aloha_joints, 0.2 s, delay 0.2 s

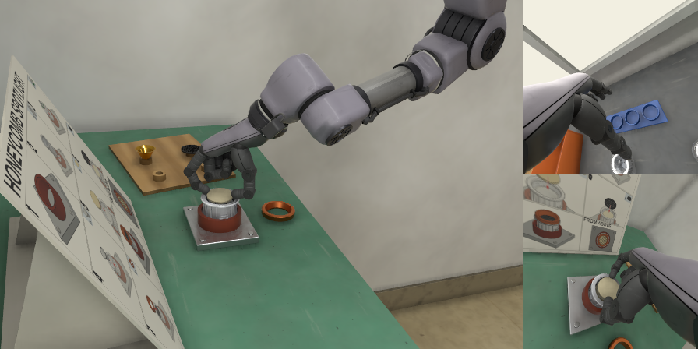R joints -27 9 104 -26 -55 71, 308 -384 56, 8 4 -100, 61 -79 1, 22, tips 15 22 108, 23 71 109, 5 45 64, -12 42 57, -28 39 52. L joints 24 24 90 24 -76 0, 593 425 256, 0 0 -100, -100 0 0, 96, tips 15 12 123, 26 -105 124, 5 -106 125, -16 -106 122, -40 -102 103. Torso joints 588. Base. Camera 656 225 437, -52 -74 -43, -83 55 6
[0.412, 0.421, 1.563, 0.422, -1.330, -0.004, 1.00, 0.015, 0.012, 0.123, 0.026, -0.105, 0.124, 0.005, -0.106, 0.125, -0.016, -0.106, 0.122, -0.040, -0.102, 0.103, -0.468, 0.150, 1.813, -0.459, -0.956, 1.238, 0.23, 0.015, 0.022, 0.108, 0.023, 0.071, 0.109, 0.005, 0.045, 0.064, -0.012, 0.042, 0.057, -0.028, 0.039, 0.052, 0.588, 0.000, 0.000, 0.000]

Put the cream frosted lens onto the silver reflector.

[0.412, 0.421, 1.563, 0.422, -1.330, -0.003, 1.00, 0.015, 0.012, 0.123, 0.026, -0.105, 0.124, 0.005, -0.106, 0.125, -0.016, -0.106, 0.122, -0.040, -0.102, 0.103, -0.468, 0.150, 1.814, -0.460, -0.957, 1.238, 0.24, 0.015, 0.021, 0.108, 0.023, 0.072, 0.109, 0.005, 0.045, 0.064, -0.011, 0.041, 0.058, -0.027, 0.039, 0.052, 0.588, 0.000, 0.000, 0.000]
